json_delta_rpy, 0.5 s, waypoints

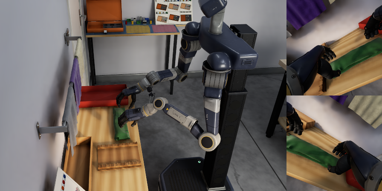R 486 -89 72, 31 17 -94, 95 -1 32, 50, tips 15 14 124, 21 80 125, 4 79 125, -13 79 122, -27 81 109. L 485 78 72, 31 -17 -94, -95 0 -31, 50, tips 15 -15 124, 21 -79 126, 4 -79 126, -12 -80 122, -28 -81 109. Base. Camera 557 1322 1057, -11 -83 -54, -99 12 1

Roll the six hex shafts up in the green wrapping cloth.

{"right": {"position": {"x": 18.6, "y": 4.2, "z": -0.2}, "rotation": {"roll": 1.8, "pitch": 17.7, "yaw": 0.6}, "thumb": {"thumb_x": 0.2, "thumb_y": 0.0, "thumb_z": 0.0}, "index": {"index_x": -0.1, "index_y": -0.1, "index_z": -0.4}, "middle": {"middle_x": 0.0, "middle_y": 0.3, "middle_z": -0.1}, "ring": {"ring_x": 0.6, "ring_y": -0.2, "ring_z": -0.5}, "little": {"little_x": 0.1, "little_y": 0.2, "little_z": -0.1}}, "left": {"position": {"x": 18.8, "y": -4.3, "z": 0.0}, "rotation": {"roll": -1.2, "pitch": 17.6, "yaw": -0.5}, "thumb": {"thumb_x": 0.0, "thumb_y": 0.1, "thumb_z": -0.2}, "index": {"index_x": 0.0, "index_y": -0.4, "index_z": 0.0}, "middle": {"middle_x": 0.0, "middle_y": -0.4, "middle_z": 0.0}, "ring": {"ring_x": 0.0, "ring_y": -0.4, "ring_z": -0.1}, "little": {"little_x": 0.1, "little_y": -0.2, "little_z": -0.1}}}
